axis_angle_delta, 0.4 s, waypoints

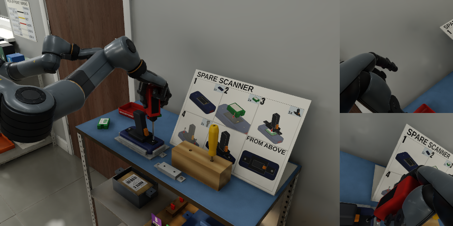R 639 -138 197, -2 3 -100, 100 0 -2, 36, tips 16 20 123, 26 71 124, 6 72 125, -14 43 56. L 551 148 233, 50 -9 -86, -86 -19 -48, 71, tips 17 13 122, 29 -105 123, 6 -43 75, -13 -40 66. Base. Camera 347 -958 610, 35 82 -46, 92 -39 0

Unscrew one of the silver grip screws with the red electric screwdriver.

right position: -0.2 0.0 -1.2; rotation: -0.35 -0.94 -0.02 0.4; gripper: 2.2; thumb: 0.4 3.4 -1.1; index: -0.2 -2.0 -0.6; middle: 0.0 -1.8 -0.7; ring: 0.0 0.0 0.0
left position: 0.0 0.0 0.0; gripper: 7.1; thumb: 0.1 0.0 0.0; index: 0.0 -0.1 0.0; middle: 0.0 0.0 0.0; ring: 0.0 0.0 0.1
base: 0.0 0.0 0.0
